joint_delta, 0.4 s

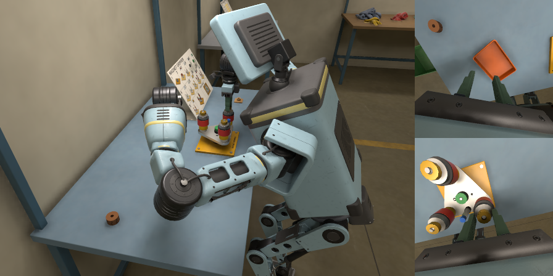R joints 145 46 -94 129 112 -90 74, 369 -171 168, 0 0 -100, 15 -99 0, 36. L joints 134 64 -77 122 -71 108 -138, 401 300 204, 1 0 -100, -33 -94 -1, 40. Torso joints 371. Base. Camera -20 932 774, 34 -76 -56, -91 -41 -1

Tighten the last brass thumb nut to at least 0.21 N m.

R449501555500486467005500 L499500500500499499500500 B500500500
